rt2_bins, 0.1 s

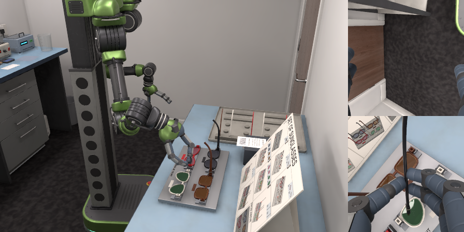R 430 -709 1027, 47 -44 -76, -82 -54 -20, 0, tips 0 -8 144, 12 9 145, -12 8 146. L 234 192 821, 51 -16 -84, -82 20 -53, 126, tips 0 75 145, 12 -74 147, -12 -74 147. Base. Camera 461 -1623 1652, -7 89 -44, 100 7 -2

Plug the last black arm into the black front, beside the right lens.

0 130 140 129 108 116 143 255 128 128 128 128 128 128 128 128 128 128 128 128 128 128 128 0 128 128 128 128 128 128 128 128 128 128 128 128
